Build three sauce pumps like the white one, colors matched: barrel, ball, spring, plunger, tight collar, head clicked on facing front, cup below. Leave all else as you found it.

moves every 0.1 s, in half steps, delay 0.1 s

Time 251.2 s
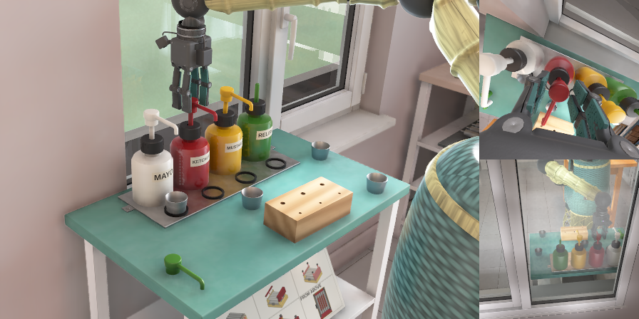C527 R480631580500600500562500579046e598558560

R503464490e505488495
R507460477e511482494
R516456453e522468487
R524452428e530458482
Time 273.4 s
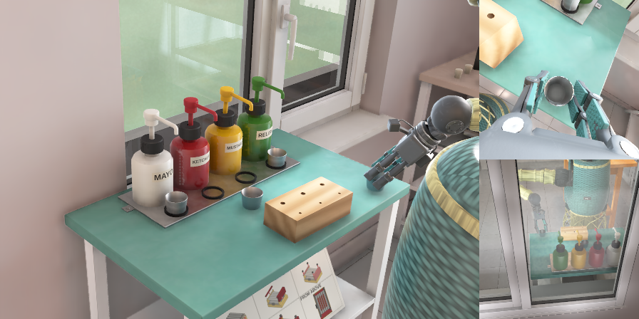C527 R595673581450582528548500588047e743615546

R415462502e411390559
R407458501500502498500e399392559
R403458501
R397460502500502500500
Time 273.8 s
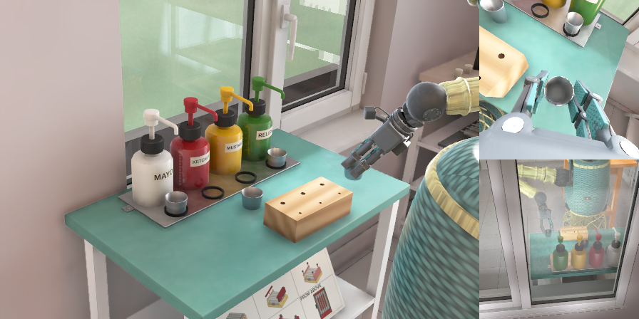C527 R579666581451582528549500587047e725593558

R395466503
R393476503500502502500e384438538
R392488505e380452537
R390498505500502502500e377460533
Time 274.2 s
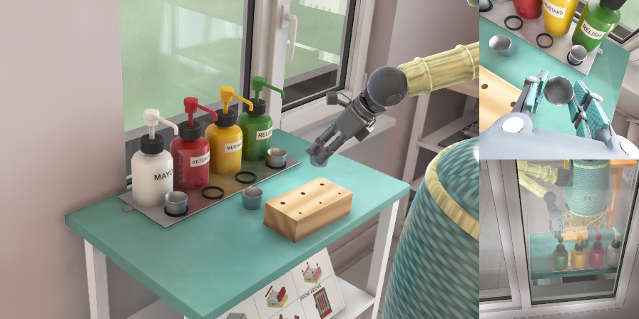C527 R556659582451582529551500586047e699575567

R391508503e379474529
R395520503500502500500e381486527
R402528506e388496524
R416530506502502502500e404504520
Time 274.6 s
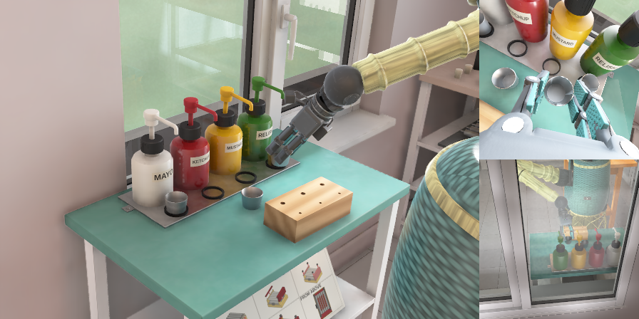C527 R533661582452582529552500586047e672568574

R442524504
R468514502
R488506502
hold
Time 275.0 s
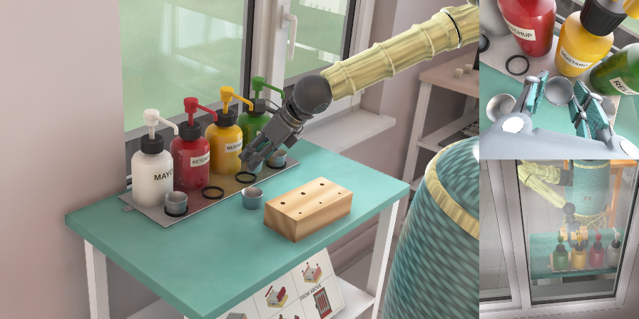C527 R519666583452582530553500585047e656569577

hold
hold
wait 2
R502500502
hold
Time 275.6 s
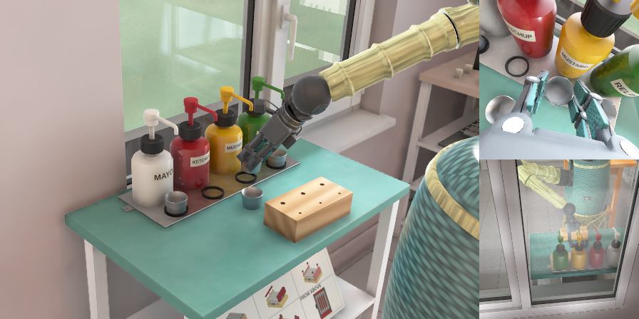C527 R518666583451582530553500585047e656569577

hold
hold
R493502505
R487508510
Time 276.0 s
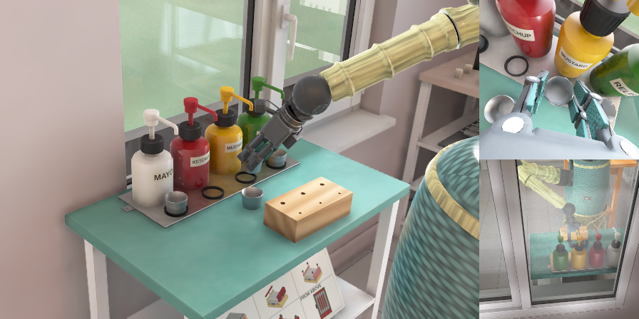C527 R519666583451582530553500585047e656569577

R486520512
R487528510
R493526507
R496520503
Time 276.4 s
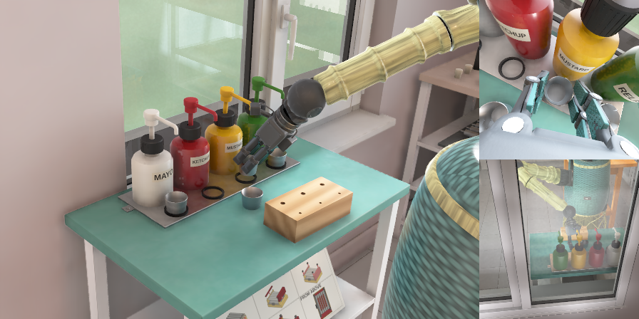C527 R516670585451582530552500585047e652571578

R500516498
R500514498
R500508500
hold
